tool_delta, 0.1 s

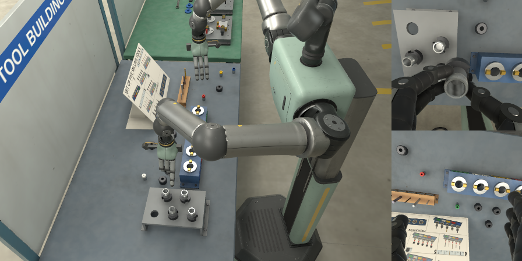R -25 983 1252, 0 100 0, 10 0 -99, 126, tips 0 -75 145, 23 74 147, 0 74 147, -23 74 147. L -151 1084 766, -1 100 0, 15 0 99, 16, tips 0 17 143, 23 -13 145, 0 -17 146, -23 -87 141. Base. Camera 1346, -4 75 66, 100 5 0

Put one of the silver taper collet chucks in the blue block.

R500500500500500500500 L480544501499500517485t500473486i500521490m500525488r500500500
